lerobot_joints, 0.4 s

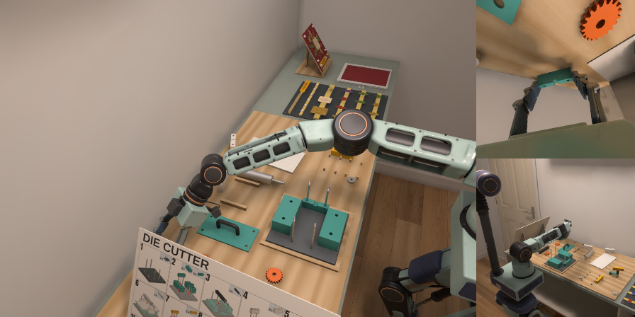R joints 8 86 64 47 -49 37 -32, 794 298 865, 38 52 -76, -81 58 -1, 79. Torso joints 376. Base. Camera 338 681 1657, 35 -67 -65, -90 -43 -4
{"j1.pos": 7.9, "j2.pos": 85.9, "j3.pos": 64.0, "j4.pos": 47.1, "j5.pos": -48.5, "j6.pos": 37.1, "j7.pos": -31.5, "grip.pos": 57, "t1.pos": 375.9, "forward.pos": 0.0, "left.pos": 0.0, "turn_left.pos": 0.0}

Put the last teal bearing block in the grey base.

{"j1.pos": 7.3, "j2.pos": 78.0, "j3.pos": 59.0, "j4.pos": 52.6, "j5.pos": -50.4, "j6.pos": 41.2, "j7.pos": -9.9, "grip.pos": 50, "t1.pos": 375.3, "forward.pos": 0.0, "left.pos": -0.1, "turn_left.pos": 0.0}
